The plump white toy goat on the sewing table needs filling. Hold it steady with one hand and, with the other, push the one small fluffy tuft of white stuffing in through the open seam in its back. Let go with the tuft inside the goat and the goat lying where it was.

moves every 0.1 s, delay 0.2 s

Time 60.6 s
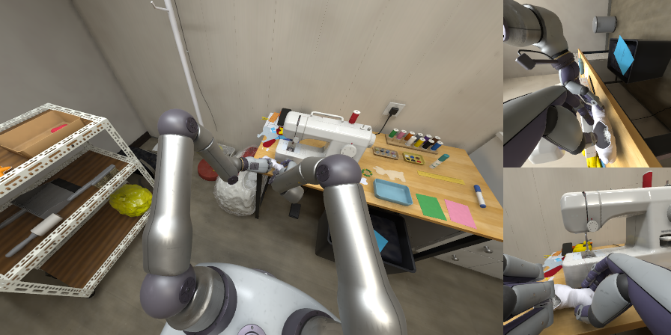C550 R538672394463569563570476567034t517527637i525577638m506577637r486572634 L518663393537553576408512537000t517465637i524433638m505464598r489469588

Rt500489500i501511500m500511500r499515500 L492493496t500502500i500498500
L492493497t500505500i500495500
R500499500 L492494497t500502500i500499500
R500494500t500498500 L493494496t500506500i500494500
R500489500 L493493496t500501500i500499500
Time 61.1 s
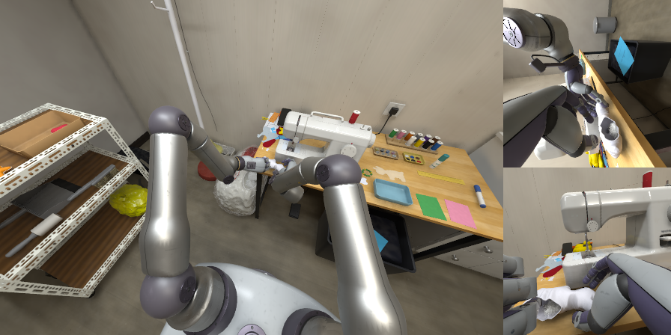C550 R538672394463569563570476567056t517515636i526588638m506589637r485588634 L514660391537553576408512537007t516470637i524428638m506464599r489469588

R501483500 L493493496t500506500i500494500
R501480499t500499500r500501500 L492494496t500501500i500499500
R503478498 L492493497t500507500i500494500
R504477496t500497500i500503500m500503500r500503500 L492493497t500501500i500499500
R506474493r500503500 L493494496t501506500i501494500
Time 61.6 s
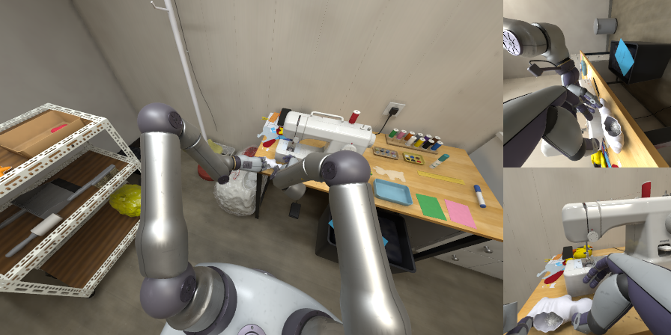C550 R539663394463569563570476567058t517514637i526588638m505589637r485589634 L510656389537553576408512537015t516474637i525423638m505464599r489469588

R508473491t500497500i500503500r500503500 L493494496t500501500i500499500
R507479492m500502500 L493494497t500506500i500494500
R504487495 L494494497t500507500i501494500
R502494498 L496497499
hold
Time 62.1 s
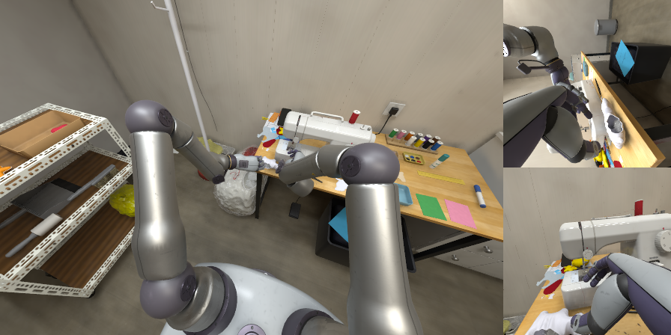C550 R542652390463569563570476567064t517511637i526592638m506592637r484592634 L506653387537553576408512537023t516480637i525418638m506464599r489469588

hold
hold
hold
hold
hold
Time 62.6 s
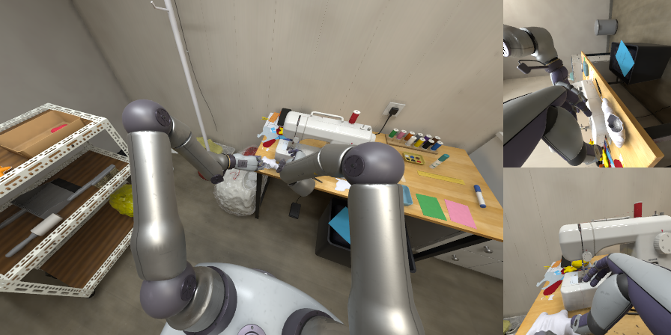C550 R542651390463569563570476567065t517511637i526592638m505593637r484593634 L506652387537553576408512537030t516485637i526413638m505464599r489469588

hold
hold
hold
hold
hold
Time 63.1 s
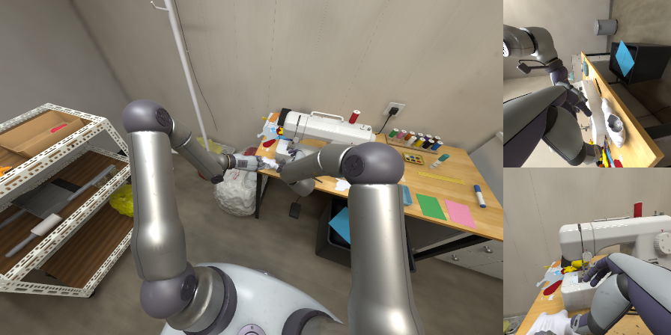C550 R542651390463569563570476567065t517511637i526592638m505593637r484593634 L506652387537553576408512537030t516485637i526413638m506464599r489469588

done
